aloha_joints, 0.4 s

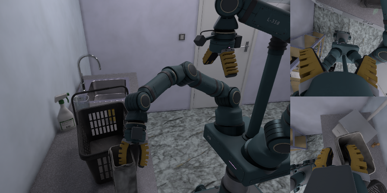R joints -19 58 24 53 -12 48 -53, 681 211 370, 26 65 -72, 97 -17 20, 36. L joints -30 3 5 78 -18 111 30, 371 132 612, 0 0 -100, 0 -100 0, 87. Torso joints 218. Camera 743 654 839, -21 -86 -47, -97 25 -3
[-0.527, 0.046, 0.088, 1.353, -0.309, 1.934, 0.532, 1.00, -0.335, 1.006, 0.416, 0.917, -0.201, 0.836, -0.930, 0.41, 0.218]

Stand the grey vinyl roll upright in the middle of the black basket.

[-0.527, 0.046, 0.087, 1.353, -0.309, 1.934, 0.532, 1.00, -0.335, 1.006, 0.416, 0.915, -0.201, 0.838, -0.930, 0.00, 0.218]
